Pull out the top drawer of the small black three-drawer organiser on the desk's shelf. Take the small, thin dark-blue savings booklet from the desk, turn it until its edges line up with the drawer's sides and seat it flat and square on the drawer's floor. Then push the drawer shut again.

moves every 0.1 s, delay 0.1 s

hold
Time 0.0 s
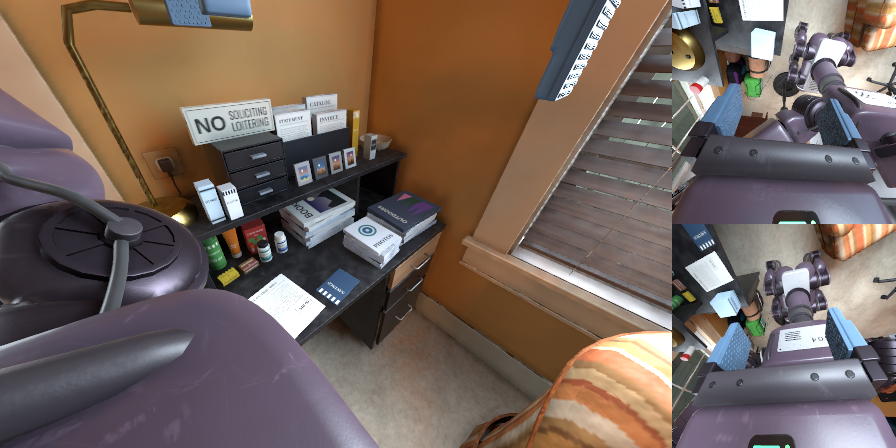C537 R541507278500600499565500424094e606474221 L470494320501600500565500424094e391479303

R500501500 L500501500
hold
Re499496497 Le498494502
Re497493495 L501501501e497490503
R500500500e496491494 L500501500e496487503
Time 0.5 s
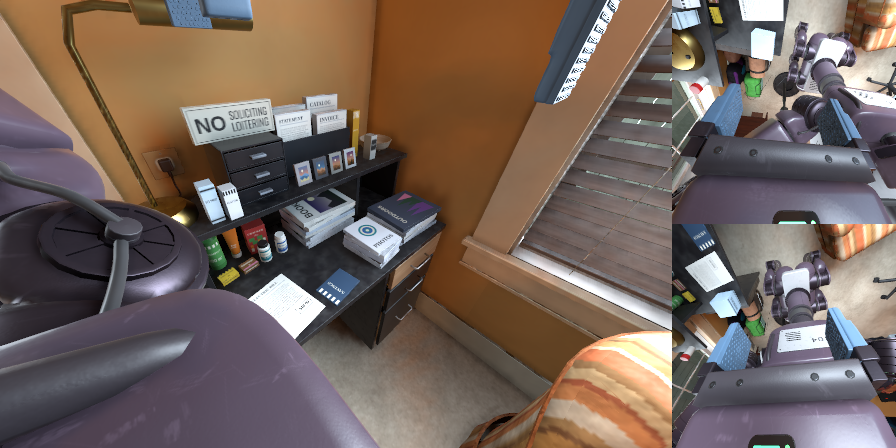C537 R542508278500600499565500424094e606474220 L471496321501600500565500424094e391479303

Re497492495 Le496487504
Re496489494 Le495485504
R500501501e496488494 Le495484505
Re495486494 L499500499e494483505
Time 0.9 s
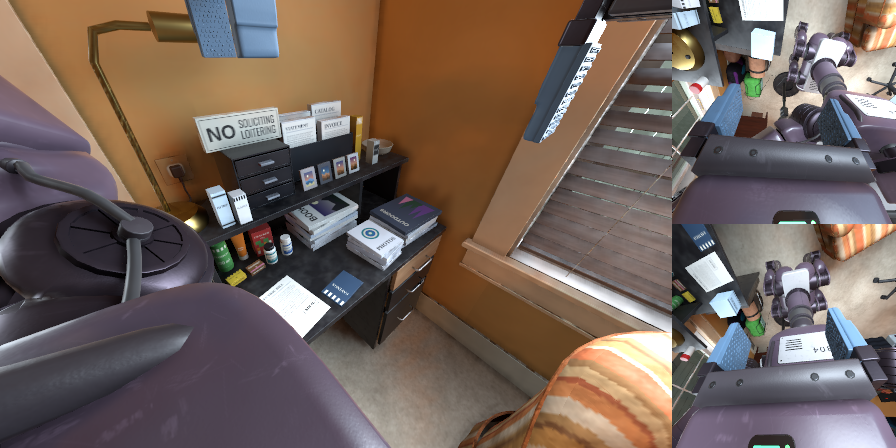C537 R547515282500600499565500424094e608477221 L475503324501600500566500424094e393480309

Re495486494 Le494482505
Re496486494 Le495482506
Re497486495 Le496483506
Re497486497 L500500500e496483505
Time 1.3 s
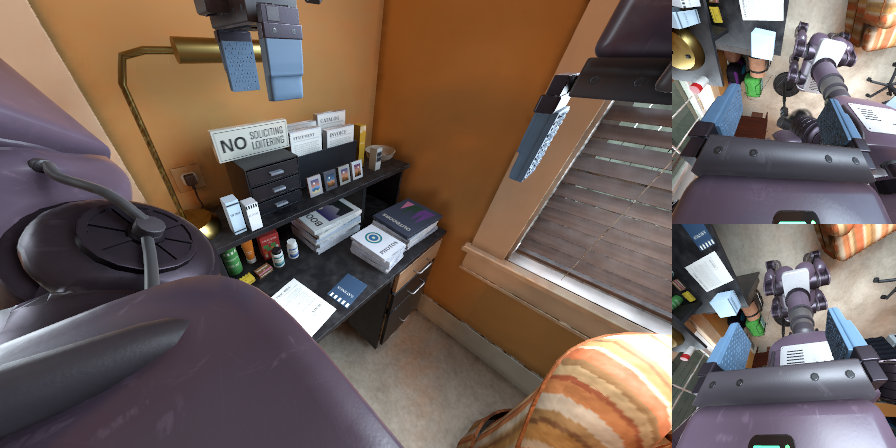C537 R551525286500600500565500424094e611480223 L480513328501600500566500424094e395482315

R499500500e497486498 Le496483505
Re498486499 Le496482504
Re499486499 L500500500e497482504
R501499500e499487500 Le497483503
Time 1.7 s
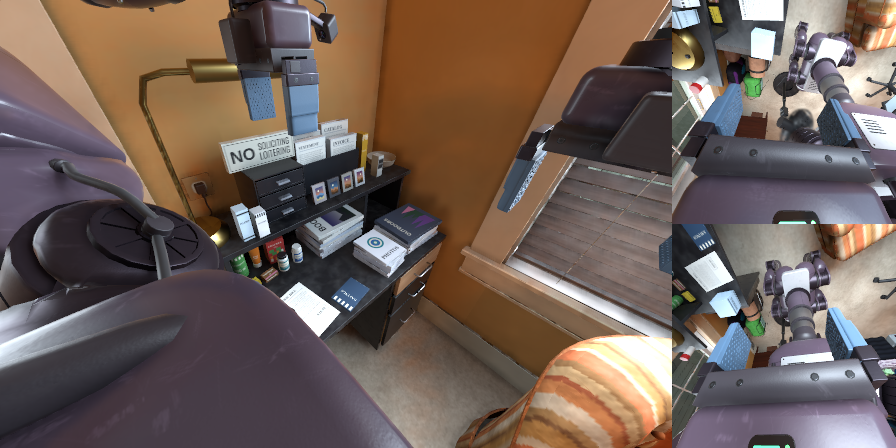C537 R554534289500600499565500424094e613484225 L483522331501600500566500424094e397484320

R500499500e500489500 Le498485502
Re500491501 L500499499e499487501
Re500493501 Le499489501
R500499500e500494501 Le499491500
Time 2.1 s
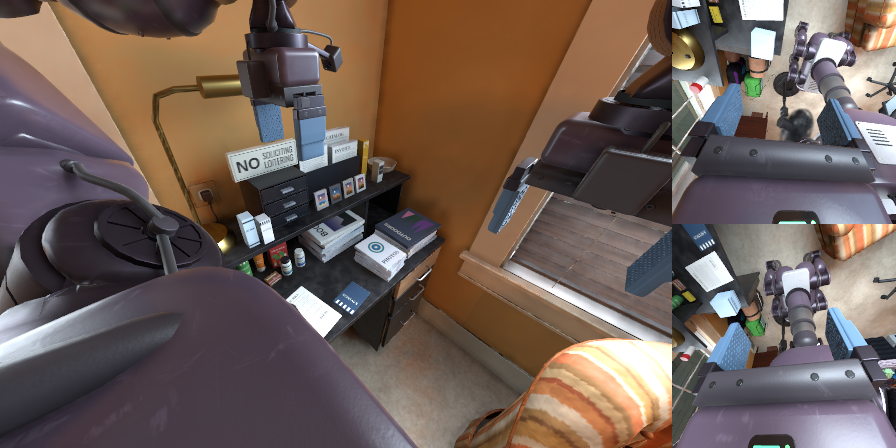C537 R555542290500600499565499424094e615487227 L484529332501600500566500425094e398485322

R500498500e500495500 L499499500
hold
hold
R500500500
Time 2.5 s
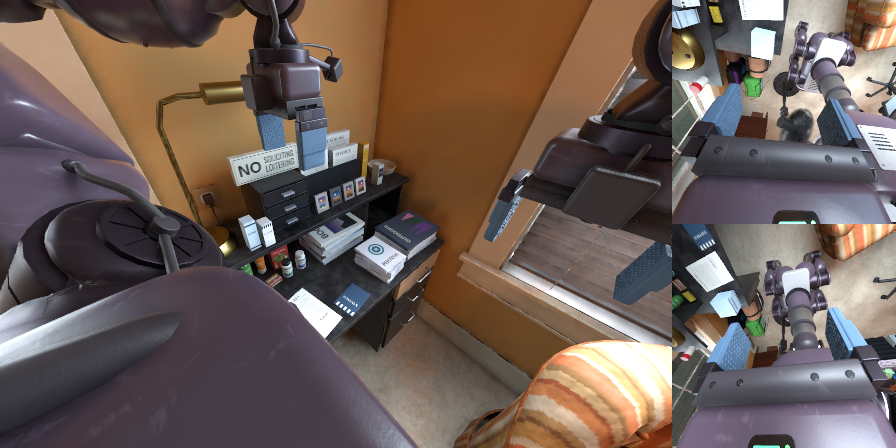C537 R555543290500600500565500424094e615488227 L484531332501600500566500425094e398486322

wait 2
L500500500
L501500502
L503500506500498500500
L505500511501496499500
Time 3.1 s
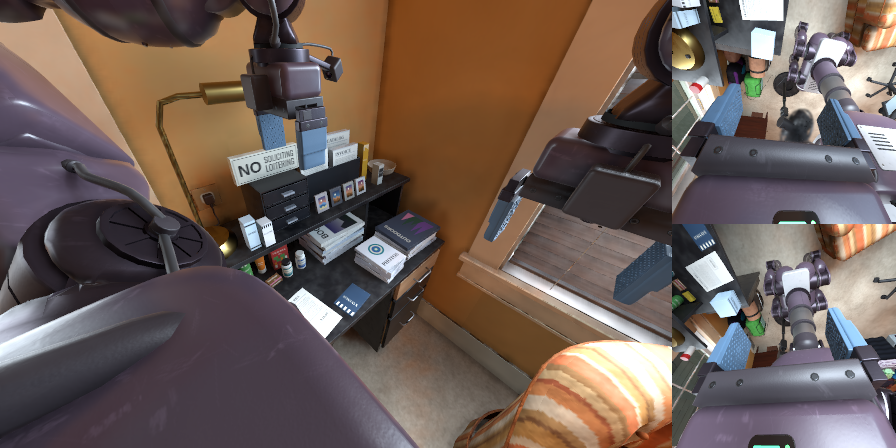C537 R555543290500600500565500424094e615488227 L484531333501600500566500425094e398486323

L508500516501494499500
L510501521502492499500
L512502528502490498500
L512504533502488498500e510511521
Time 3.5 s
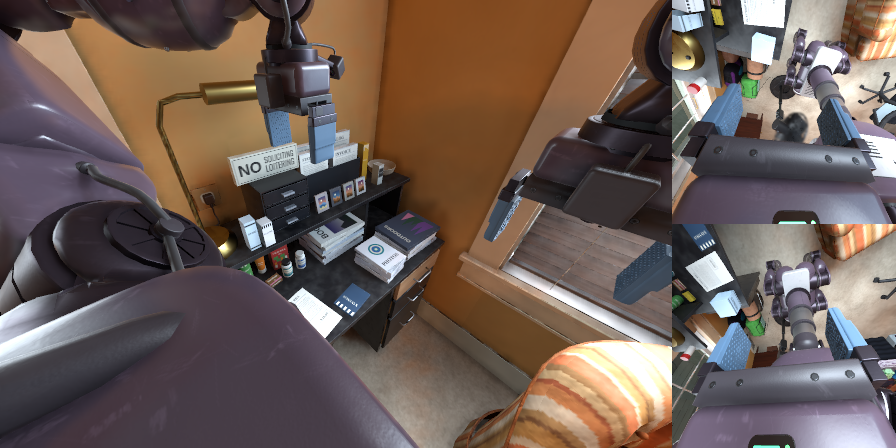C537 R555543290500600500565500424094e615488227 L488531340502600502573500432094e402490330

L512507537501485498500e511514523
L512510540501483497500e511520525
L511514544501480496500e510525525
L508518548501478496500e509528525
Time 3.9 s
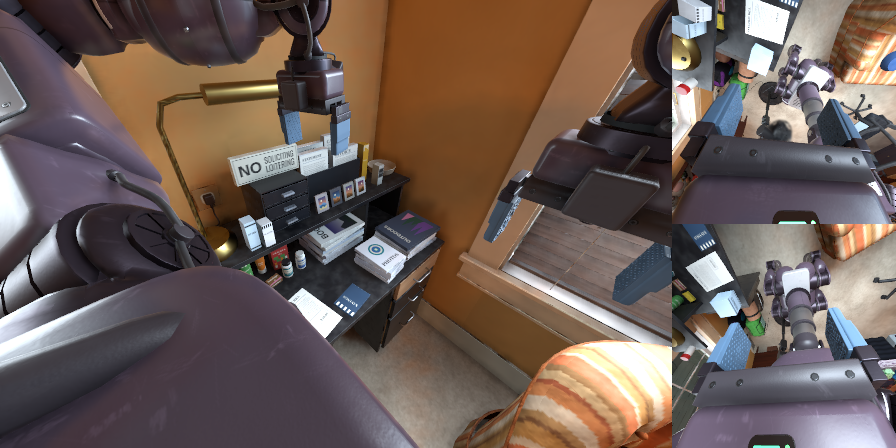C537 R555544290500600500565500424094e615488227 L493535356505600504586498449094e406498340

L504523550500476497500e508532522
L500526550499474497500e506536520
L492535555499469498500e503545519
L485543560498465498500e500550516
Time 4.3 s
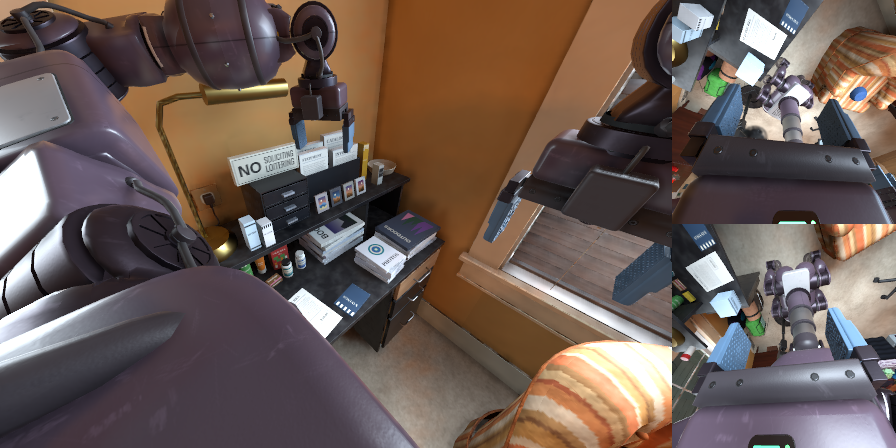C537 R555544290500600500565500424094e615489227 L495542373507600505597494477094e409511348

L478546555497467499500e498545510
L475541544498471500500e496540505
L472541535498472501500e495537502
L469541530498473502500e494534499
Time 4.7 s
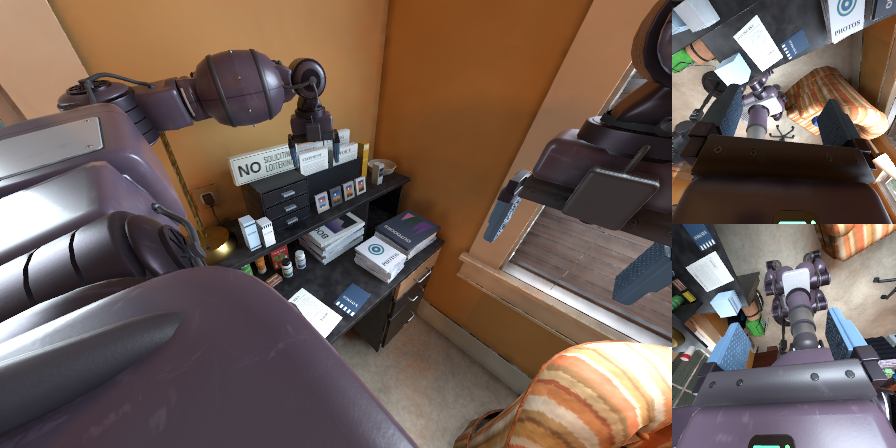C537 R555544290500600500565500424094e615488227 L485561395507600504597493523094e407529350

L467541527498476502500e492530497
L468537521498479502500e491527494
L471530515498482503500e494522495
L476525509498485503500e496519496
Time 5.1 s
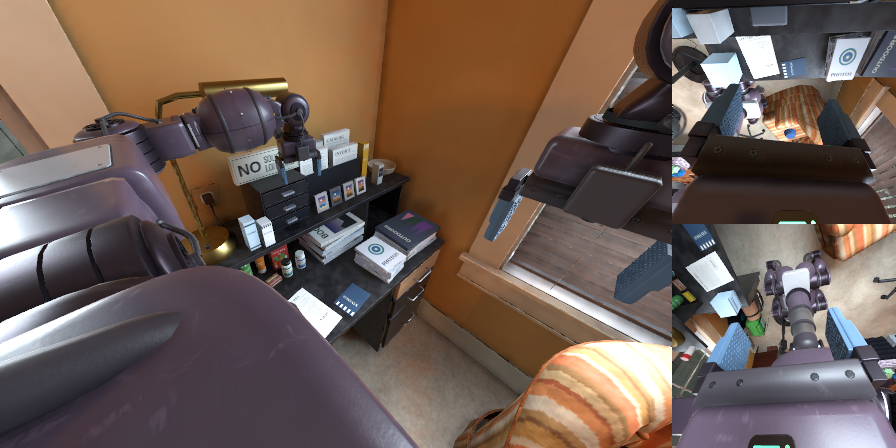C537 R555543290500600499565500424094e615488227 L472576405503600501584497554094e404540348

L482518507499489502500e496513496
L489513504500493501500
L495504502
hold
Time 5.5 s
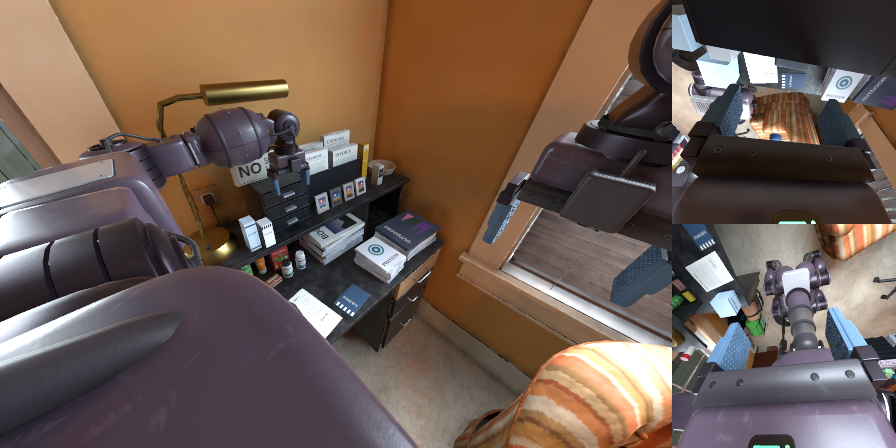C537 R555544290500600499565500424094e615489227 L466584407501600500575500566094e403544347

hold
hold
L500505503500500501486
L499511506500500501474
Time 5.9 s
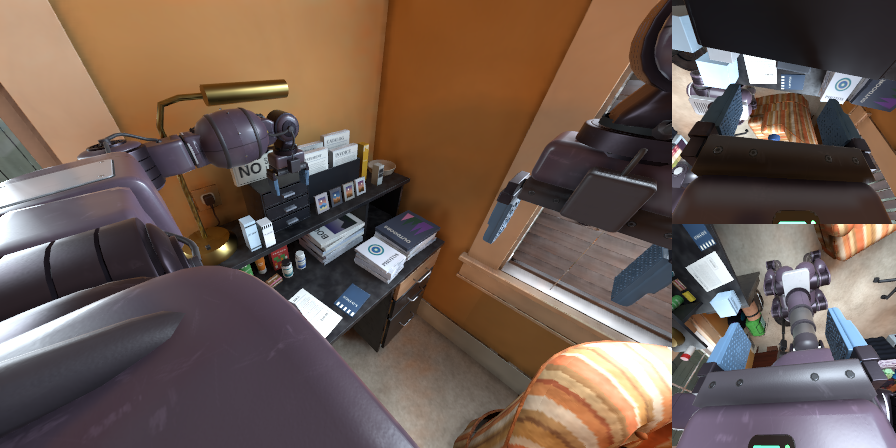C537 R555544290500600499565500424094e615489227 L465584408500600500575500566094e403545347

L499518507
L498523507
L498522505
L499516502
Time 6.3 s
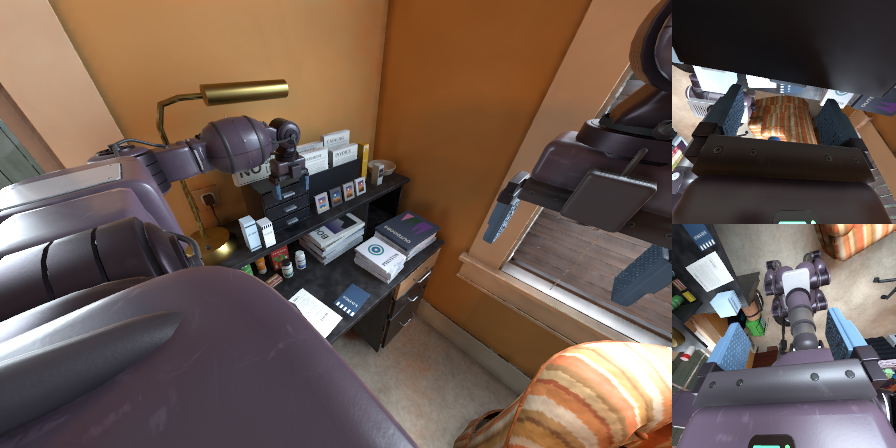C537 R555544290500600500565500424094e615489227 L465592410499600500575500566076e405549348

L500508500500500500500
hold
hold
L500500500500500500468
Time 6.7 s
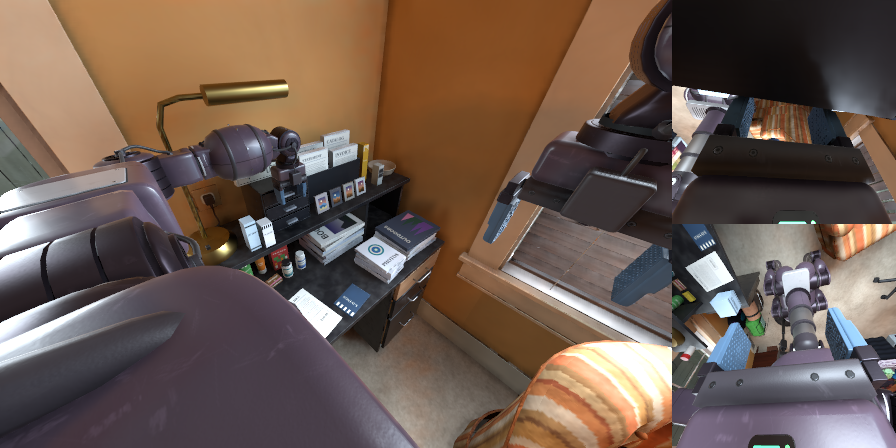C537 R556544290500600500565500424094e615489227 L465595411500600500575500566068e405550348

hold
hold
hold
hold
hold
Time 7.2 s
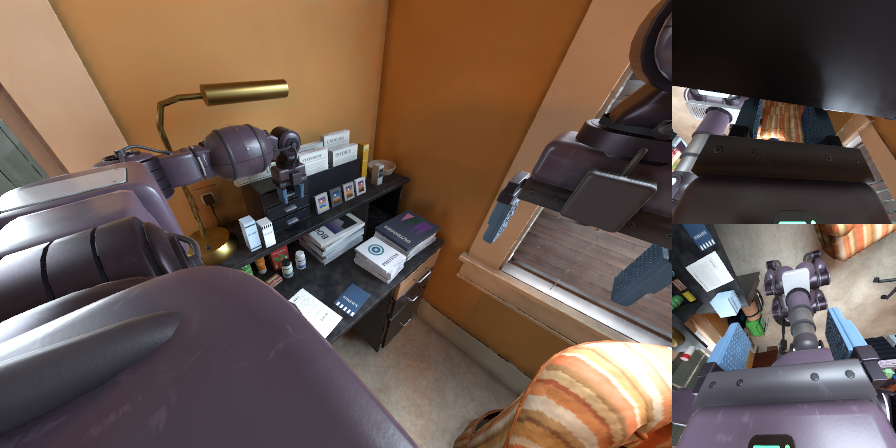C537 R555544290500600499565500424094e615489227 L465595411500600500575500566044e405550348

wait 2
L501499499
L505499495500500500490
L510499489
L516499482
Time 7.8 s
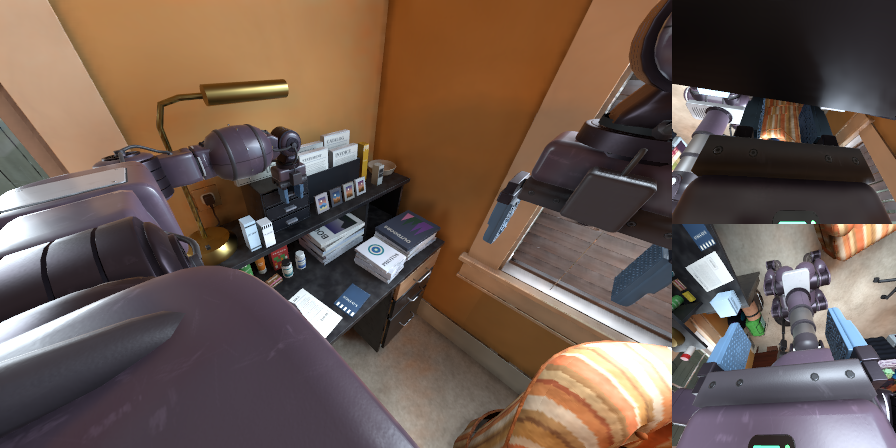C537 R556544290500600499565500424094e615489227 L466595409500600500575500566043e405550348

L521499476
L524499473e501506500
L525499473e503508501
L525499473e503508501
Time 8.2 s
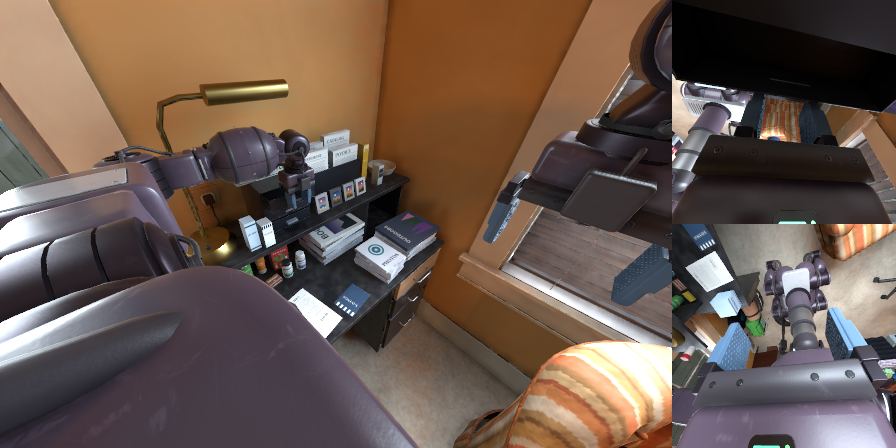C537 R555544290500600499565500424094e615489227 L474595400499600500575500566043e405551348

L524499474
L519500478
L513499484499500500517
L507499492
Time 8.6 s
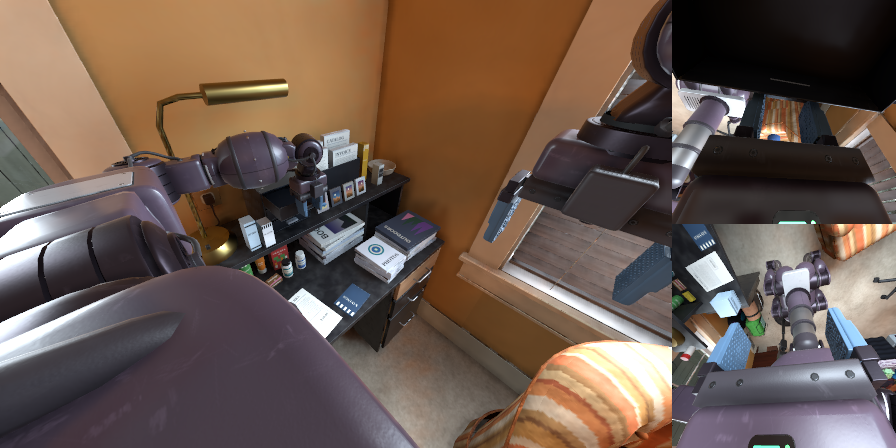C537 R555544290500600499565500424094e615488227 L483595390499600500575501567043e407553349

hold
hold
hold
hold
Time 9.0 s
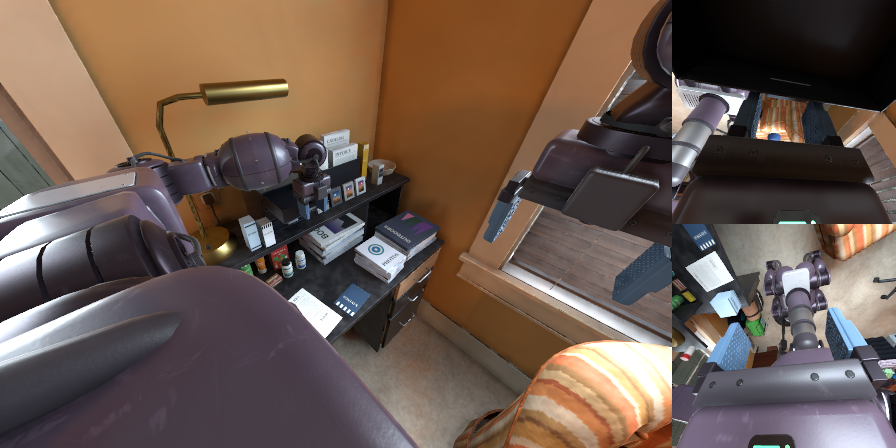C537 R555544290500600500565500424094e615488227 L484595389499600500575501567060e407553349

L500501500
hold
hold
hold
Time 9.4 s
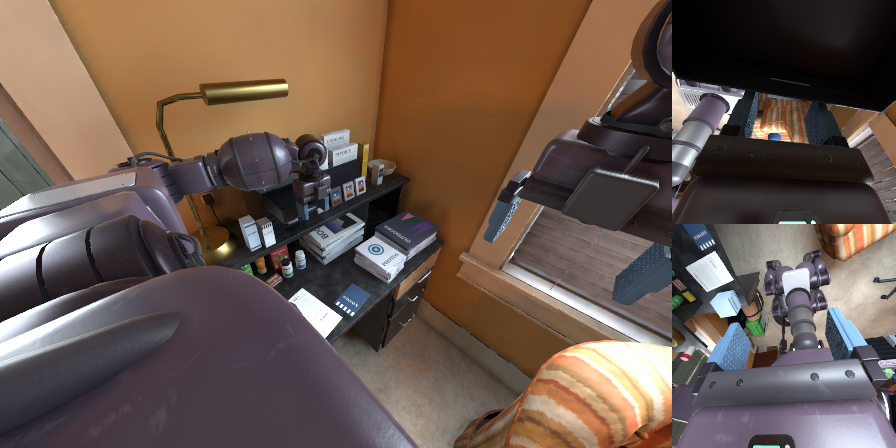C537 R555544290500600500565500424094e615488227 L484595389499600499575501567060e407553349

L506500494500502499534
L514500486500503499500
L526501475501505500500
L535502468501506500500
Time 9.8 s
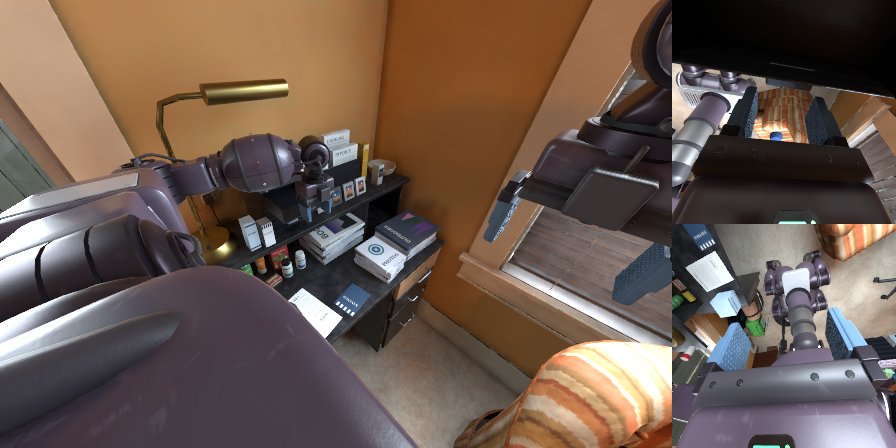C537 R555544290500600499565500424094e615488227 L490595383500600500577500564064e410555350

L541506464500509500500e526522510
L542511466499511499500e531526510
L541520473499514499500e534529508
L539529482500517500500
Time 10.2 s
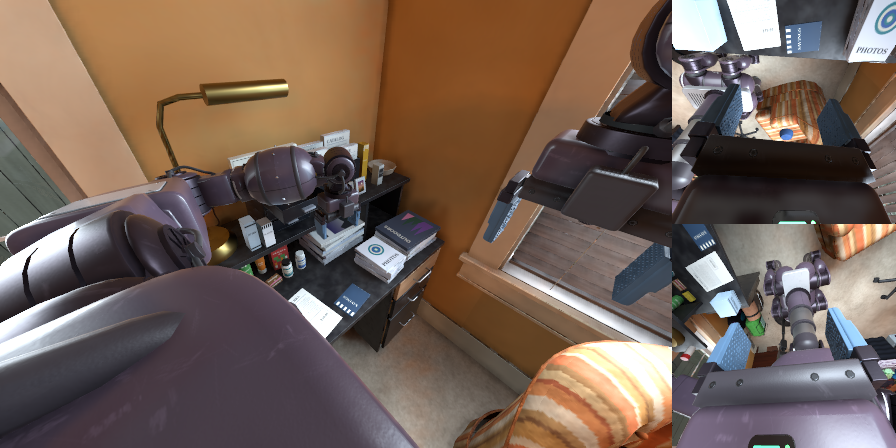C537 R555544290500600499565500424094e615488227 L507600370500600500586500551094e422565354

L534536491500519500500
L528539497500519500500
L522540500500519499500
L519539499500519499500
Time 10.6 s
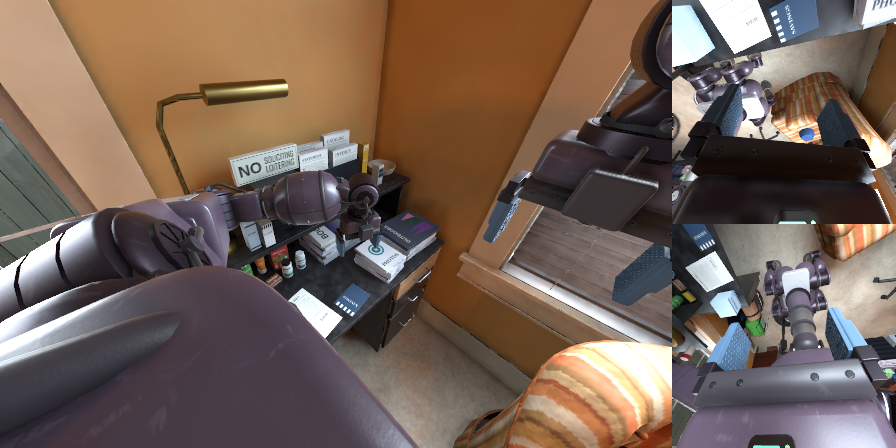C537 R555544290500600499565500424094e615488227 L519615367500600500597500526094e433574355

L516536496500519499500
L514535494500519500500
L512534493500519500500e512516495
L510533492500519500500e510516494
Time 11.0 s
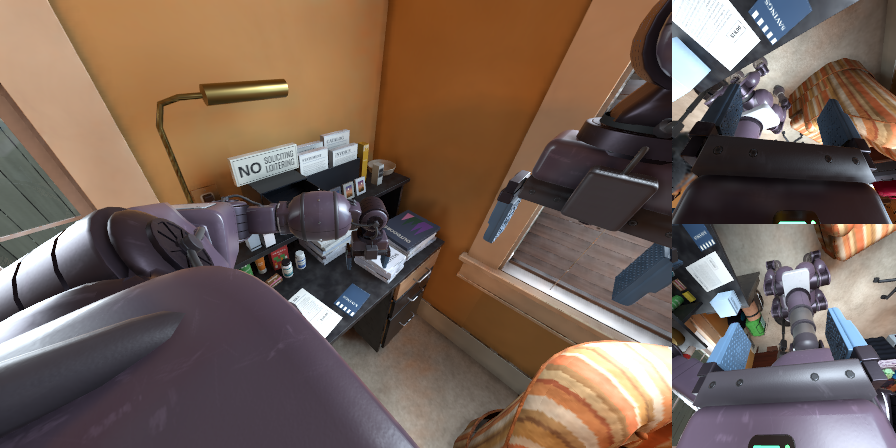C537 R555544290500600500565500424094e615488227 L525630365500600500600500499094e439581354

L508532491500519500500
L506533491500519500500
L503535493500519499500
L500539497500519499500
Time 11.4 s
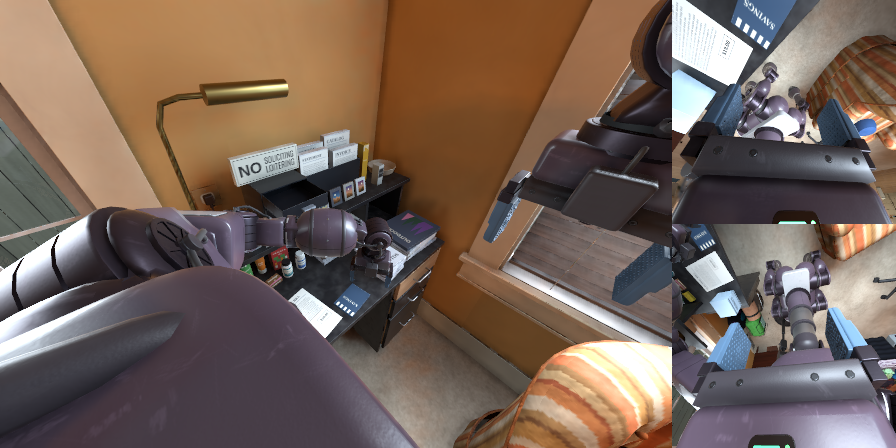C537 R555544290500600500565500424094e615489227 L528644362500600500596500471094e442586352

L495544503500519500500
L491549509500518500500e503513492
L486550514500516500500e501513491
L482549518500513500500e501512492
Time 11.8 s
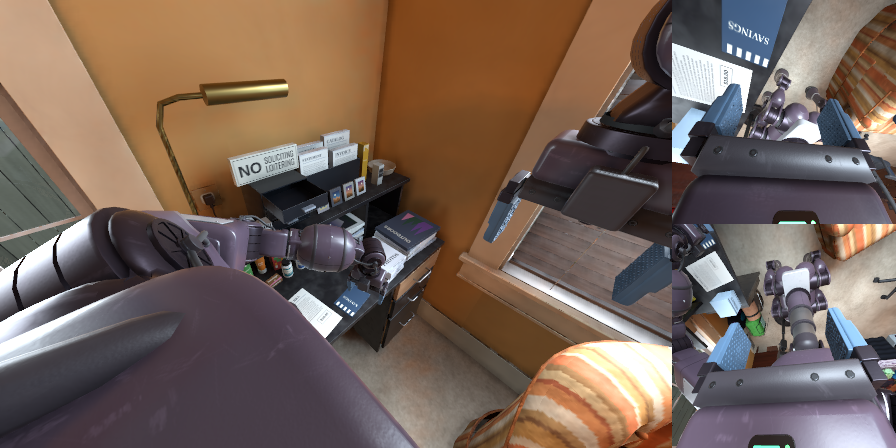C537 R555544290500600500565500424094e615489227 L525664365500600500585500448094e444590349

L480546522500511500500
L480543522500509500500
L484532519501506499500
L489522512501504499500
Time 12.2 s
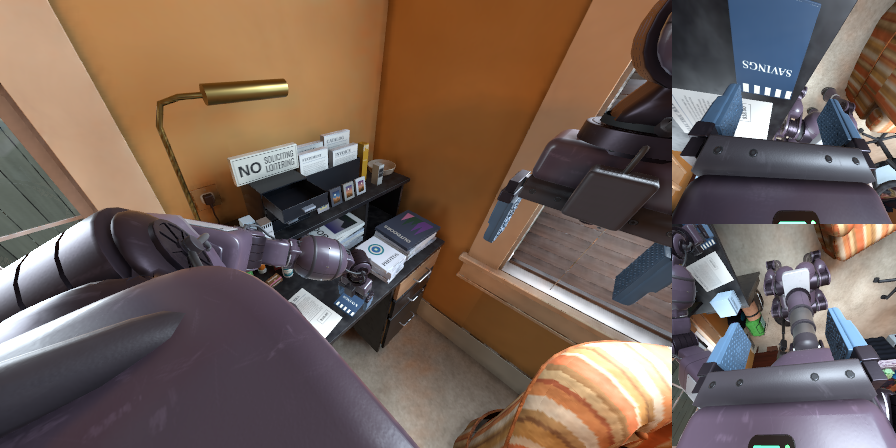C537 R555544290500600500565500424094e615488227 L517681374500600500578500437094e445594346

L494510507
hold
hold
hold
L498504502
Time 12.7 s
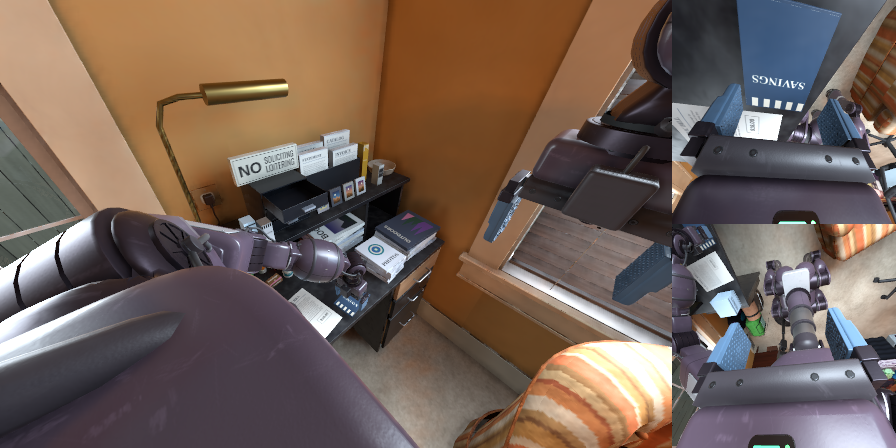C537 R555544290500600500565500424094e615488227 L515684375500600500577500436094e446594346

L497509503
L498513504
L499514504499499500500
L498513503
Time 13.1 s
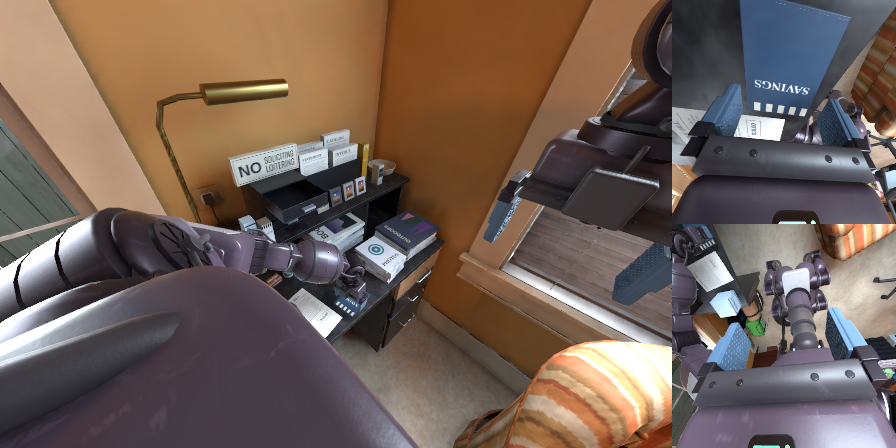C537 R555544290500600499565500424094e615488227 L515688377500600500577500436094e448596345

L499511502
L500509500
L500508500
hold
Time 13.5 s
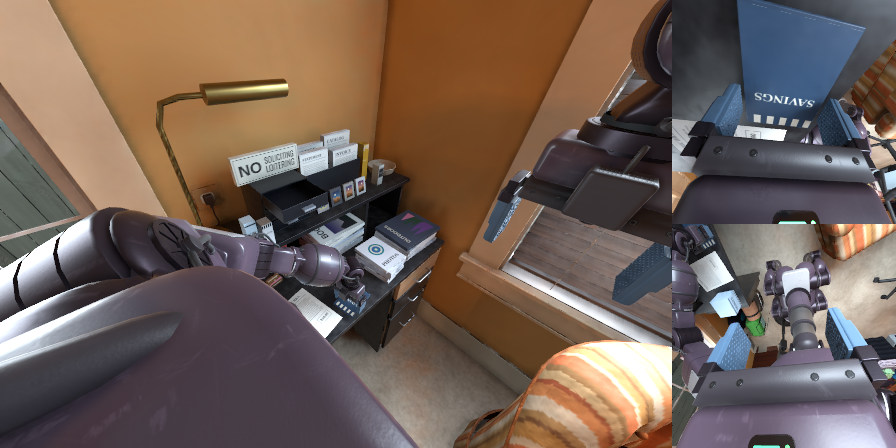C537 R555544290500600500565500424094e615488227 L514692377500600499577499436094e450598344

hold
hold
L500500500501500500460
L500500500501500500460
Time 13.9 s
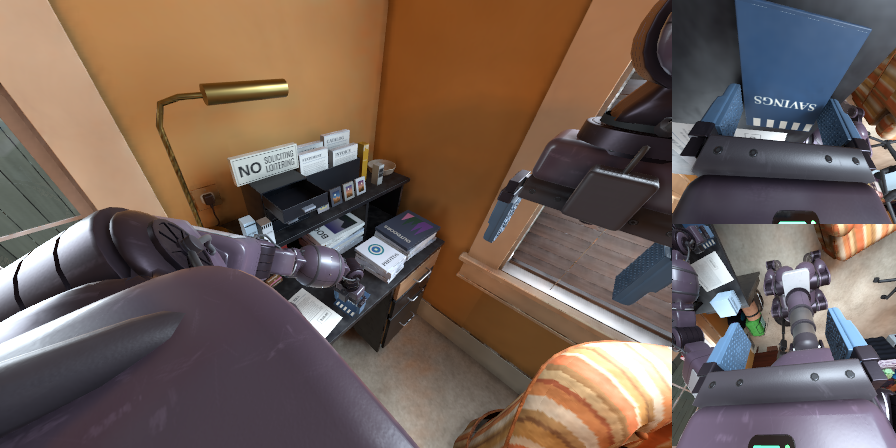C537 R555544290500600500565500424094e615488227 L514693378500600500577500436094e450598344

L500500500500500500460
L500500500500500500460
L500500500500500500490
L500500500500500500490
L500500500500500500490
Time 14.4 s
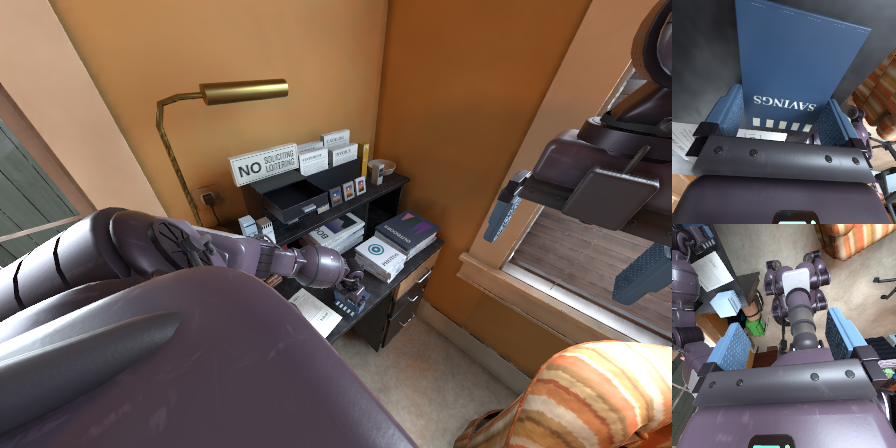C537 R555544290500600499565500424094e615488227 L514693378500600500577500436089e450598344

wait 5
L501491500
L502479499e490493504
L505464496500498500500e484487508
L509454490499496500500e483483510
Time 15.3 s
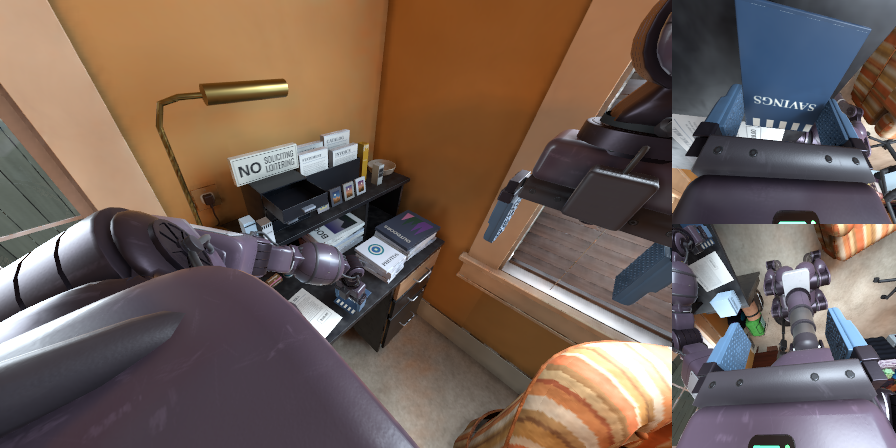C537 R555544290500600499565500424094e615489227 L515685377500600500578500437089e446595345

L513447487499494500500e486481512
L515445486500493501500e490481511
L515445486500492501500e493482511
L515445487500491500500e496483510
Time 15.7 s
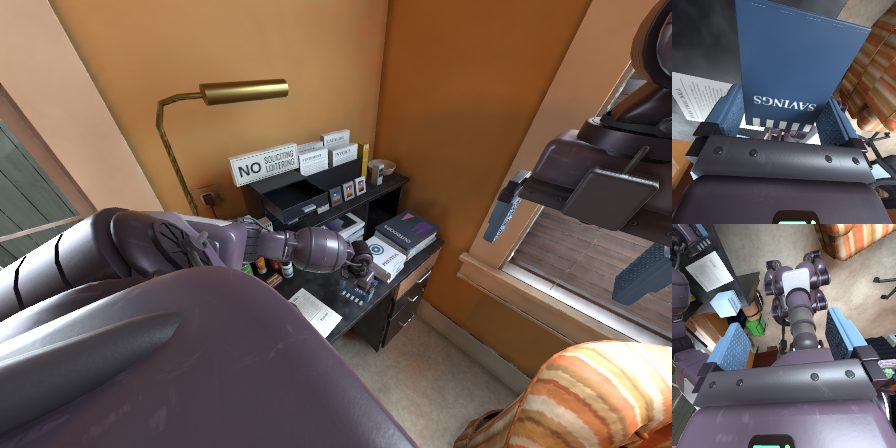C537 R555544290500600499565500424094e615489227 L521663371500600501583500445089e441588350

L513445490499488500500e497484510
L511446494499485500500e499484509
L508453500500482500500e500486508
L505460505500480500500e500488507
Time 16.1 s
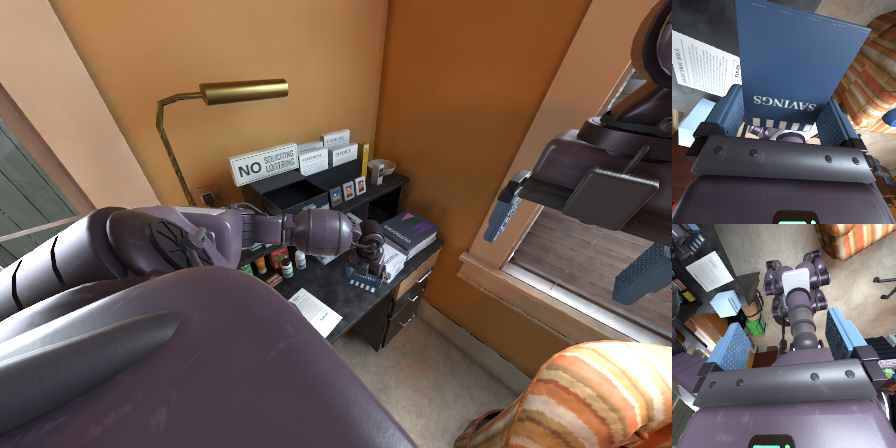C537 R555544290500600500565500424094e615489227 L525641368500600500593500463089e440581354

L501468507500480500500e499491505
L498472509500480500500
L496471509500480500500
L495469508500480500500
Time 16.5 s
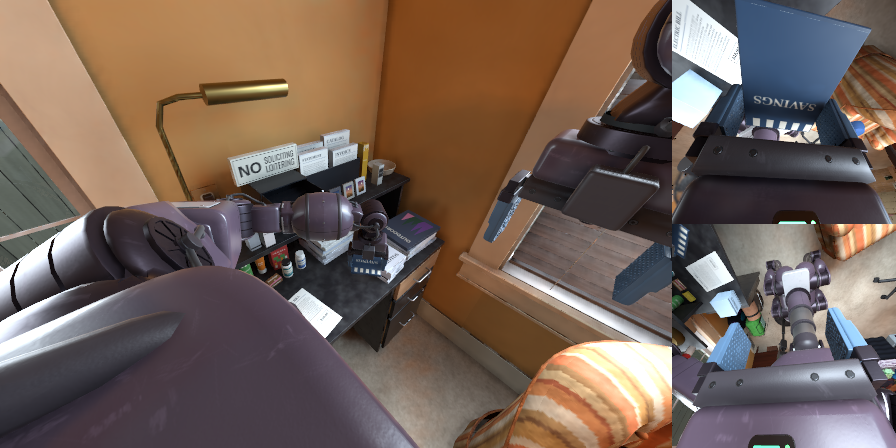C537 R555544290500600500565500424094e615488227 L525628372500600500600500491089e439577356

L493462506500481500500
L490457504500481500500
L488451502500481500500e489481505
L486447499500482501500e488480504
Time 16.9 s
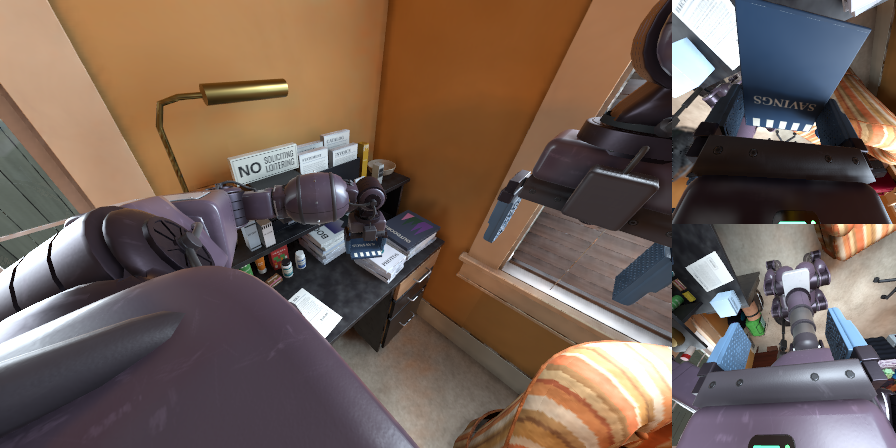C537 R555544290500600499565500424094e615488227 L521611373500600500598499519089e435570358

L484445498500483501500e487474505
L482445499499484500500e481460506
L475450503498485500500e475455503
L468455511498485499500e471459497
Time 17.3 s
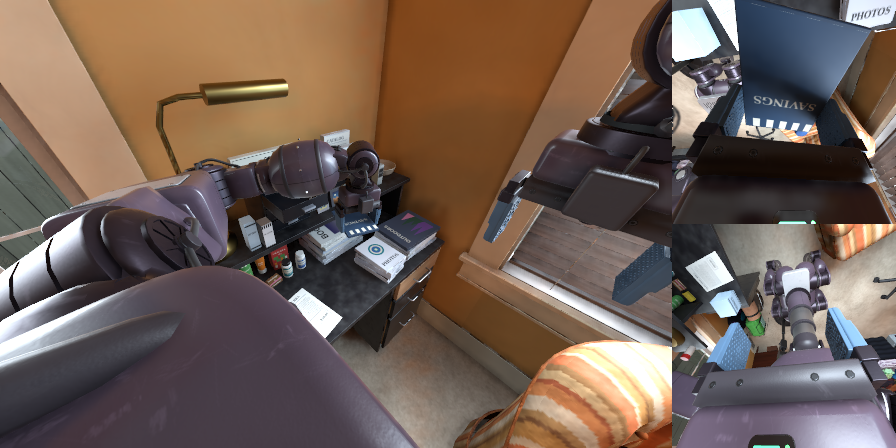C537 R555544290500600499565500424094e615489227 L513589373500600500591500541089e428555360

L461468520497486499500
L456479527497488499500
L454491532497490498500
L454497534497491498500
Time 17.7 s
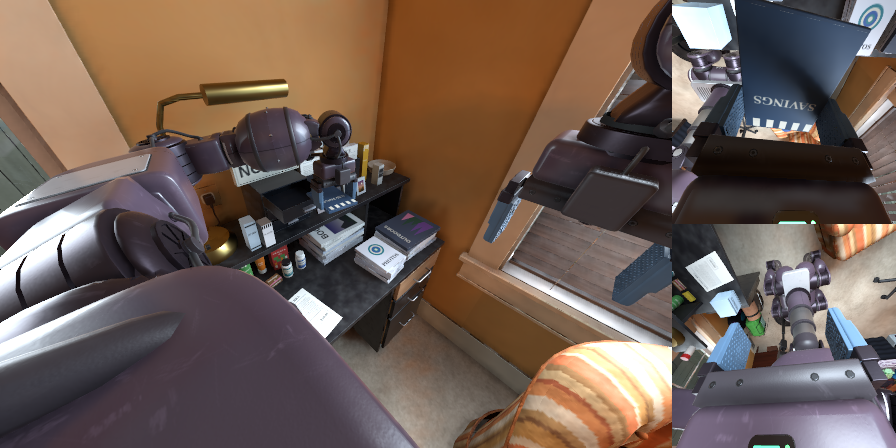C537 R555544290500600499565500424094e615489227 L496579383503600496582500557089e413542354

L455501535496492498500
L458501534497493498500e481487488
L467501526498495498500e488492491
L477500518499496499500e492495494
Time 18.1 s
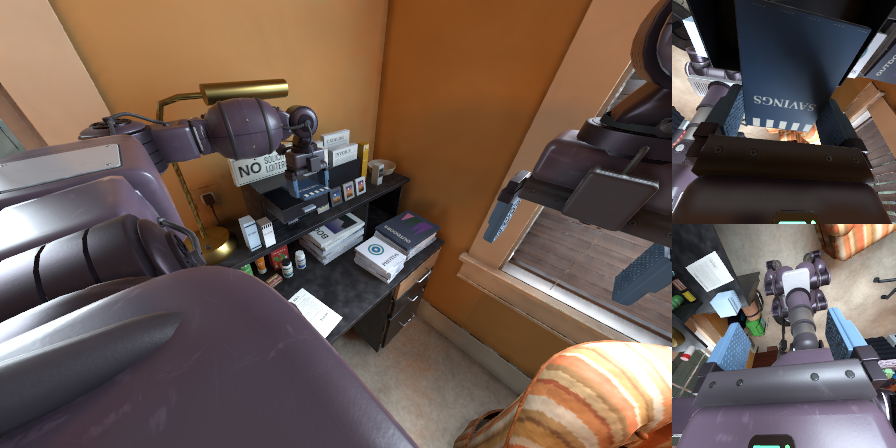C537 R555544290500600499565500424094e615488227 L479579396508599491576500565089e405536349

L488500509e496498497
L496500503
hold
hold
L500504500498500498500
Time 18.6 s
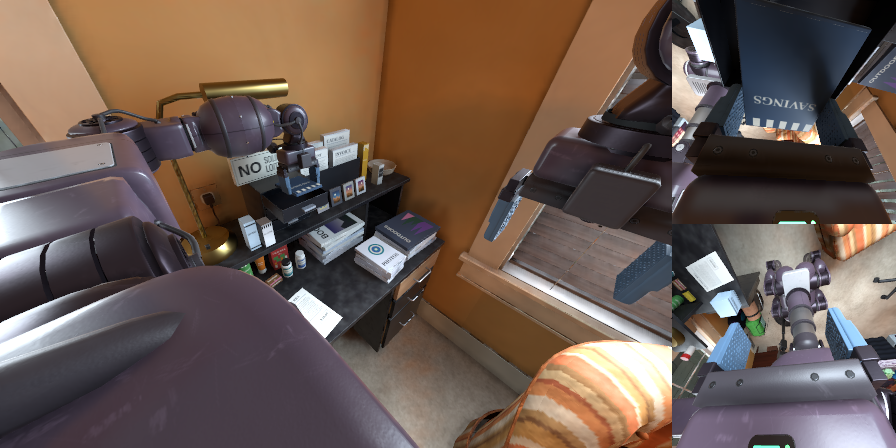C537 R555543290500600500565500424094e615488227 L476579399508599491575500566089e404535349

L499508501496500497500
L498512502494500495500
L498513503494500495500
L495513505495500495500
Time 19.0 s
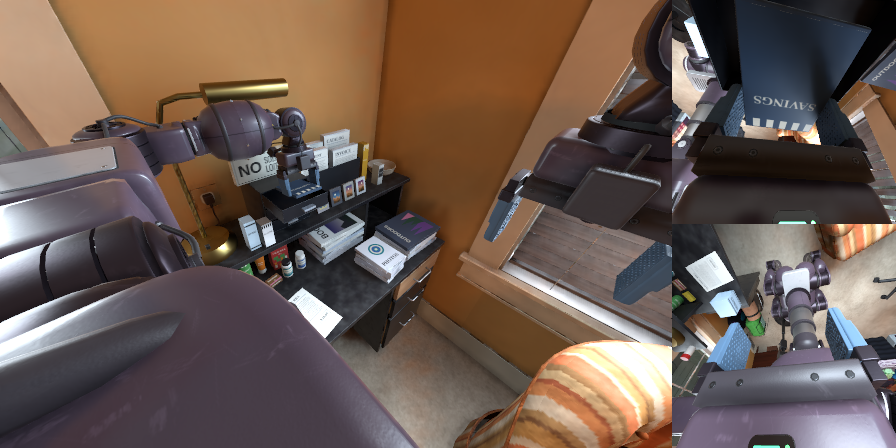C537 R555543290500600500565500424094e615488227 L475582399513598485575500566089e404539349

R500500500 L492512508496500496500
L489510512
L488508514
L491507510502500502500
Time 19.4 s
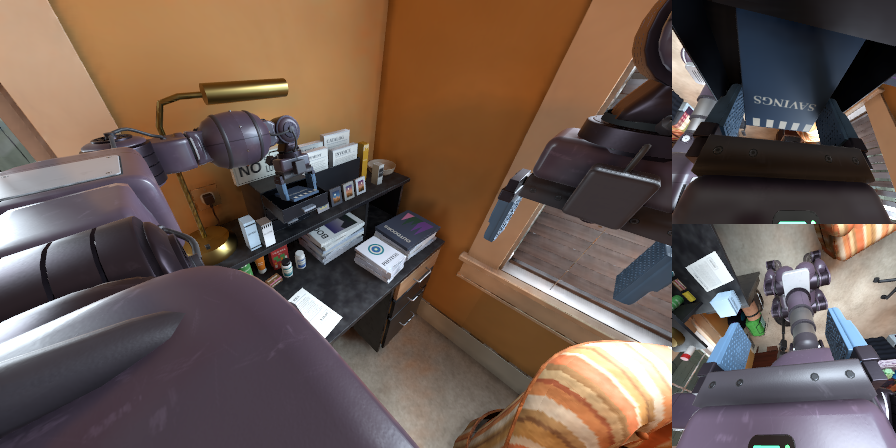C537 R555543290500600500565500424094e615488227 L472587403518596480575500566089e405543349

L496509504504500504500
L499508501506500505500
L500508500506500505500
L500508500506500505500
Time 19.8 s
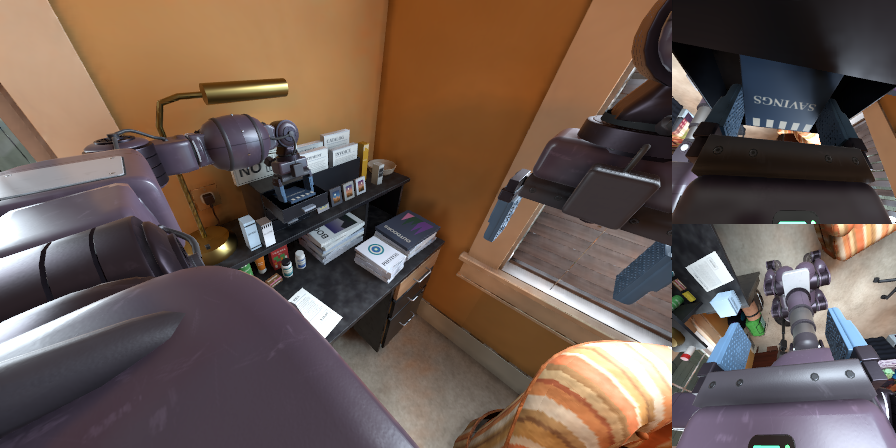C537 R555543290500600500565500424094e615488227 L470590405512598486575500566089e404542349

L499509500505500505500
L500508500505500505500
L500508501506500505500
L500508500505500504500
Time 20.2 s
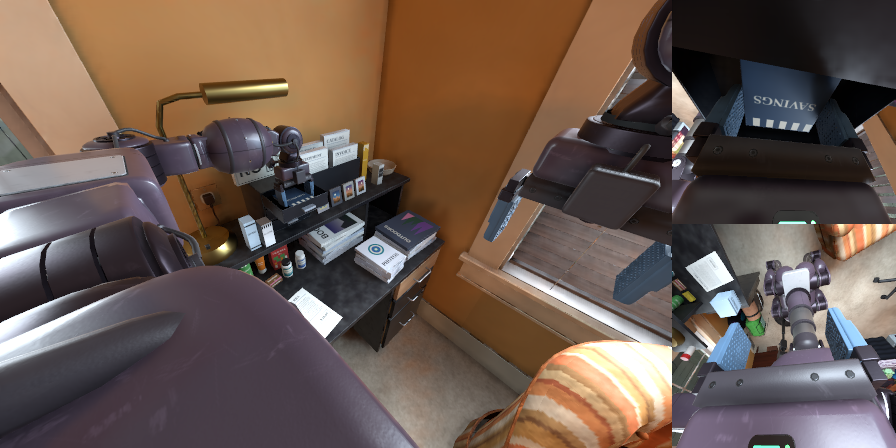C537 R555543290500600499565500424094e615488227 L470594405505600494575500566089e405542349

L500507500504500503500
L500507500503500503500
L500506500502500502510
L500504500501500501500
